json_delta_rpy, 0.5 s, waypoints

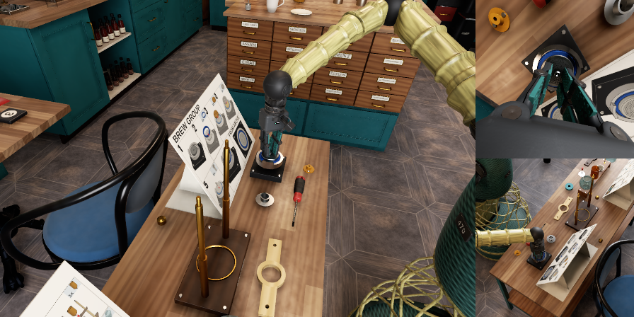R 634 -358 88, 1 0 -100, 85 53 1, 20. Camera 613 496 718, 12 -77 -63, -98 -17 3

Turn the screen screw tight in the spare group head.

{"arm": {"position": {"x": 4.5, "y": 9.9, "z": -1.0}, "rotation": {"roll": -0.7, "pitch": 0.2, "yaw": 59.2}}}
